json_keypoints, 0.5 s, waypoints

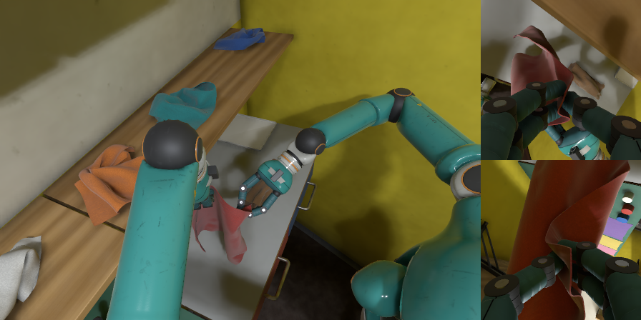R 475 -49 1072, 39 81 -44, -87 16 -47, 0, tips 0 -3 146, 12 4 147, -12 5 147. L 512 24 1205, 23 -35 -91, 51 -75 42, 0, tips 0 8 145, 12 -3 146, -12 -2 148. Base. Camera 235 281 1659, 40 -58 -71, -86 -51 -7
{"right": {"points": [428.3, -145.4, 1125.4, 483.7, -50.1, 1076.8, 466.4, -46.9, 1067.4], "thumb": [0.0, -3.2, 146.3], "index": [11.5, 4.3, 146.9], "middle": [-11.5, 5.4, 147.3]}, "left": {"points": [484.8, 66.1, 1313.7, 517.5, 16.2, 1209.1, 507.4, 31.2, 1200.7], "thumb": [0.0, 7.9, 145.2], "index": [11.5, -3.2, 146.0], "middle": [-11.5, -2.3, 147.6]}, "base": [0.0, 0.0, 0.000]}

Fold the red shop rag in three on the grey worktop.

{"right": {"points": [423.1, -157.3, 1136.5, 483.0, -68.1, 1082.2, 467.7, -67.9, 1069.3], "thumb": [0.0, 12.0, 138.3], "index": [11.5, -7.3, 141.4], "middle": [-11.5, -6.6, 141.7]}, "left": {"points": [463.5, 75.8, 1293.4, 507.9, 33.9, 1189.6, 494.3, 45.7, 1180.9], "thumb": [0.0, -5.0, 139.0], "index": [11.5, 5.3, 142.2], "middle": [-11.5, 9.9, 141.8]}}
